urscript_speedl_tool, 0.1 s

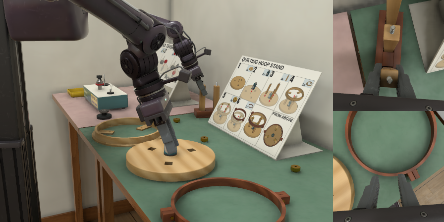R 12 318 833, 35 93 -5, -13 0 -99, 30. L 156 364 1579, 43 90 5, 11 0 -99, 21. Base. Camera 471, 0 27 96, 100 0 0

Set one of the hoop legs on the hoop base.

speedl(in_tool([0.000, 0.000, 0.000, 0.00, 0.00, 0.00]), a=5) # right
rq_move(186) # right
speedl(in_tool([0.050, 0.014, -0.097, 0.00, 0.00, 0.00]), a=5) # left
rq_move(234) # left
set_base([0.000, 0.000, 0.00])
